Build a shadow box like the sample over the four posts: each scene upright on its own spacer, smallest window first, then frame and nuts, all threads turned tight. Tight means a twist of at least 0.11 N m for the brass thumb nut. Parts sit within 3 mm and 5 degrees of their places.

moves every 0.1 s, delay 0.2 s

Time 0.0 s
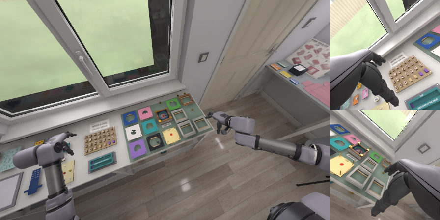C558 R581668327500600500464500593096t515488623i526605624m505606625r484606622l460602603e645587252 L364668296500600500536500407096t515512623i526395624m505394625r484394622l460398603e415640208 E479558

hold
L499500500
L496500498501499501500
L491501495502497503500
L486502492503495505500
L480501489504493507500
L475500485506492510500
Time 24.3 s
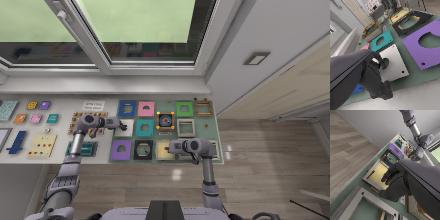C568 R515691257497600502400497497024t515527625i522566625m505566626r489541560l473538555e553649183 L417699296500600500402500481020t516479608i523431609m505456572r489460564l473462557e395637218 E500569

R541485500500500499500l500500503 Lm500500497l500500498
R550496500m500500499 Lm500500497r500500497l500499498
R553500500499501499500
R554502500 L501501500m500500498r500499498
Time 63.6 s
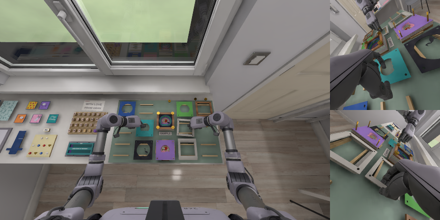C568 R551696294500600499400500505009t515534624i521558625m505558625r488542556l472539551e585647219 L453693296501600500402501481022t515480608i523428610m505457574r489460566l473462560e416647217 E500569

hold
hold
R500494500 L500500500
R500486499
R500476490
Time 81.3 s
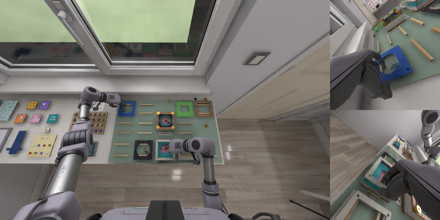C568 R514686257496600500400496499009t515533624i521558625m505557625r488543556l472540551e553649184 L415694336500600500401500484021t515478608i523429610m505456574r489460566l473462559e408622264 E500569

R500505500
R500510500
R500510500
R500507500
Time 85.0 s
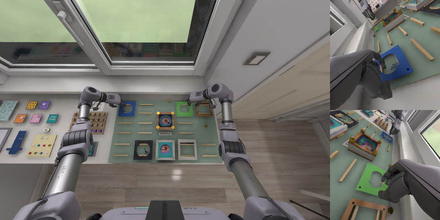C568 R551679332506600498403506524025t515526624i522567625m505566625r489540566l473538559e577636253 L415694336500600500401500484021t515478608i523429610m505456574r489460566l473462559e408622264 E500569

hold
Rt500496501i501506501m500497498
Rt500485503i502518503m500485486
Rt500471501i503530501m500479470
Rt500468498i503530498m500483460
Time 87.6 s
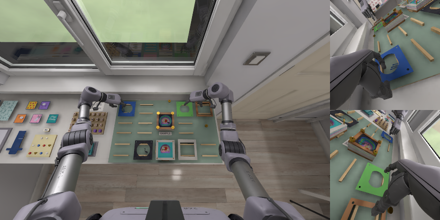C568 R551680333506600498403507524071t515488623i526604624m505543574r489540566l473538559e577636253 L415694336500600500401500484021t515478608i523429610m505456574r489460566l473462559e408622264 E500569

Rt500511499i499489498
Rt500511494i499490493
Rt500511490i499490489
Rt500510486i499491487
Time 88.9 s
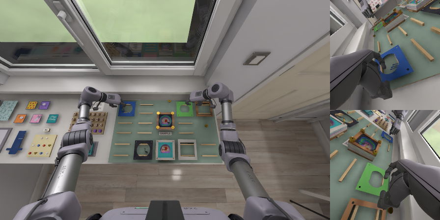C568 R551680333506600498403507524019t516522608i523570609m505544574r489540565l473538559e577636253 L415694336500600500401500484021t515478608i523429610m505456574r489460566l473462559e408622264 E500569

Rt500501500i500500499m500499500r500501500l500500499
Ri500501500l500499500
Rm500500501r500500501l500500501
Ri500501501
hold
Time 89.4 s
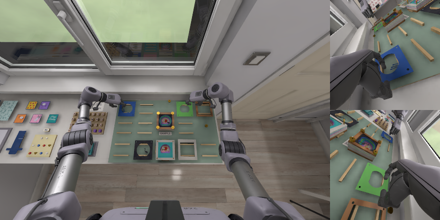C568 R551680333506600498403507524016t516524608i523568609m505543574r489541566l473537559e577636253 L415694336500600500401500484021t515478608i523429610m505456574r489460566l473462559e408622264 E500569

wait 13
R500501500
R500505500
R500510500
R500515500
R500517500
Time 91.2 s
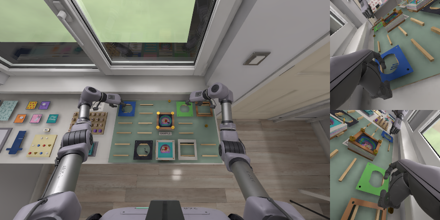C568 R551681333506600498403507524018t515524608i523569610m505543574r489541566l473538560e577636253 L415694336500600500401500484021t515478608i523429610m505456574r489460566l473462559e408622264 E500569

R500518500
R500518500501501500500
R500518500
R500517500
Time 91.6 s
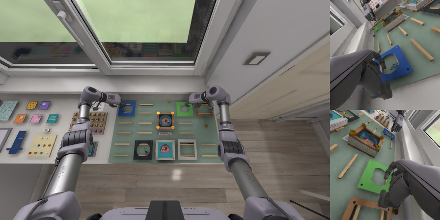C568 R551688333506600498403507524018t515524608i523569610m505543574r489541566l473538560e576637253 L415694336500600500401500484021t515478608i523429610m505456574r489460566l473462559e408622264 E500569

R500517500
R500517500
R500514500
R499510500
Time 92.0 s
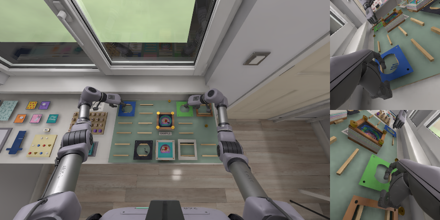C568 R551696333506600498403506525018t515524608i523569610m505543574r489541566l473538560e575637253 L415694336500600500401500484021t515478608i523429610m505456574r489460566l473462559e408622264 E500569

R500506500
hold
hold
R500500500
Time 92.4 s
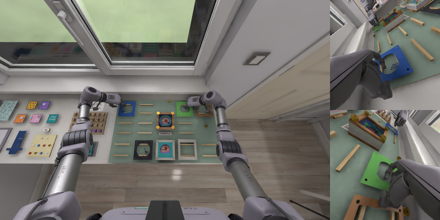C568 R551700333506600499403506524017t516524608i523569610m505543574r489541566l473538560e575637253 L415694336500600500401500484021t515478608i523429610m505456574r489460566l473462559e408622264 E500569

hold
hold
Rt500502500i500498500
Rt500505500i500495500
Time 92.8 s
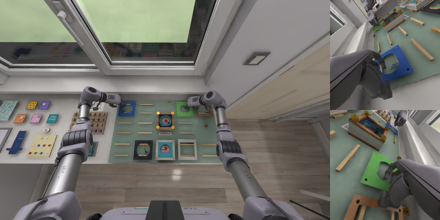C568 R551699333506600499403507525017t516524608i523569610m505543574r489541566l473538560e575637253 L415694336500600500401500484021t515478608i523429610m505456574r489460566l473462559e408622264 E500569

hold
Ri500495500
Ri500495500
Rt500502500i500495500
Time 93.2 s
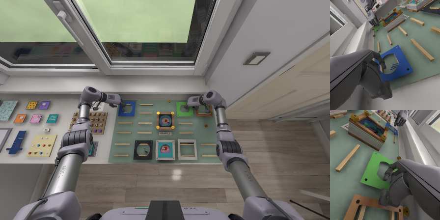C568 R551699333506600499403507525011t516528608i522565610m505543574r489541566l473538560e575637253 L415694336500600500401500484021t515478608i523429610m505456574r489460566l473462559e408622264 E500569

Rt500498500i500499500
Rt500501499i500498498m500500499r500500499l500500499
Rt501503498i500497497m500500497r500500497l500500497
Rt501505498i500496498
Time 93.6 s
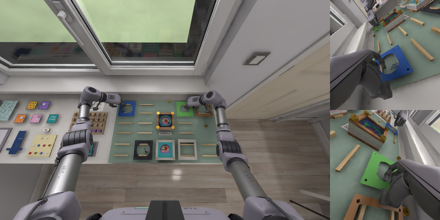C568 R551699333506600499403506525010t515527609i522561610m505543574r489541566l473538560e575637253 L415694336500600500401500484021t515478608i523429610m505456574r489460566l473462559e408622264 E500569

Rm500500497r500500497l500500497
Rm500500497r500500497l500500498
Rt501506498i500496499m500500497l500500498
Rm500500497r500500497l500500498
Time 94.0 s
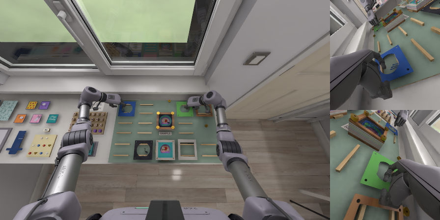C568 R551699333506600499403506525009t515527608i522560609m505544570r489541563l473538556e575637253 L415694336500600500401500484021t515478608i523429610m505456574r489460566l473462559e408622264 E500569

hold
Rm500500497r500501497l500501498
hold
Rm500500497r500501498l500501498
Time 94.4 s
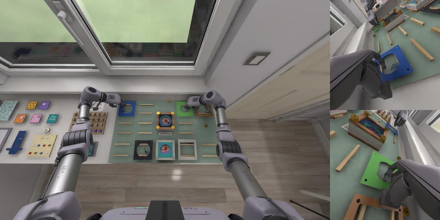C568 R551699333506600499403506525009t515527608i522560609m505544567r489541559l473538554e575637253 L415694336500600500401500484021t515478608i523429610m505456574r489460566l473462559e408622264 E500569

hold
R500500500m500501498r500501498l500501499
R500494500
R500486498
R500476490t501505498i500497500r500500501l500501500
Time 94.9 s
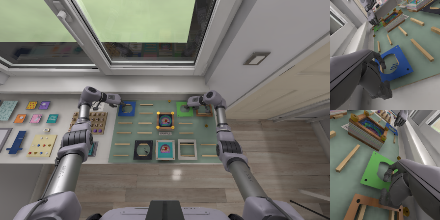C568 R551699333506600499403506525009t515527608i522560609m505544564r488542557l473539552e575637253 L415694336500600500401500484021t515478608i523429610m505456574r489460566l473462559e408622264 E500569

R500471478i500497499m500500501
R500477462t501505498i500496498m500500502r500500502l500500501
R501488451499500500500t500504499i499495497
R500494445498500501500
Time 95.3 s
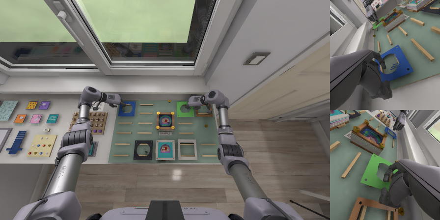C568 R551690328506600499403506525008t516529608i522560610m505545563r488542556l472540551e577640248 L415694336500600500401500484021t515478608i523429610m505456574r489460566l473462559e408622264 E500569

R500495445498500501500
R500495446498500501500
R500495445
R500495445498500501500
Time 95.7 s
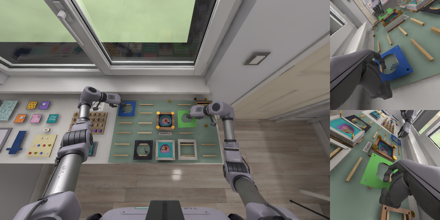C568 R551686307506600498403506525008t515529608i522560609m505545565r488543558l472540552e583646228 L415694336500600500401500484021t515478608i523429610m505456574r489460566l473462559e408622264 E500569

R500495446
R496495447498500500500
R488496449
R474498459498501501500
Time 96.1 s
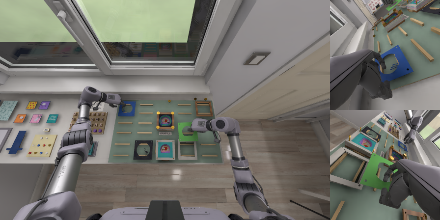C568 R550684283505600497403506525008t515529608i522560609m505545565r488543558l472540552e591645207 L415694336500600500401500484021t515478608i523429610m505456574r489460566l473462559e408622264 E500569

R462501469
R454502479498500501500
R452503484
R456503487
